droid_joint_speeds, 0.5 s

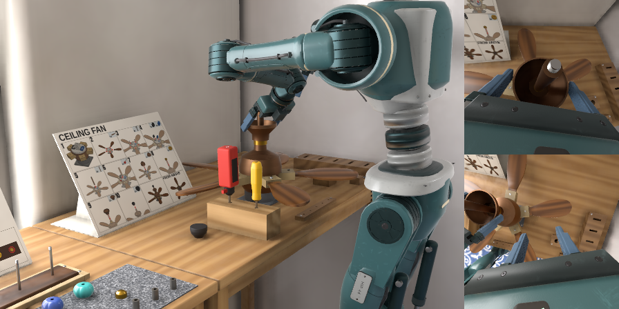R joints 71 73 -65 119 82 -80 20, 445 -298 1101, 32 14 -94, 42 -91 0, 56. L joints 84 5 -105 101 34 -72 92, 473 -106 1020, 66 -24 -71, -35 -94 0, 109. Torso joints 503. Base. Camera -469 1431 1358, 55 -80 -23, -83 -56 -1

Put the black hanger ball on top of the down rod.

[-0.01, 0.00, 0.00, 0.00, -0.01, 0.01, 0.00, 0.49, 0.14, 0.08, 0.07, 0.31, 0.11, -0.19, 0.09, 0.00, 0.004, 0.000, 0.000, 0.000]
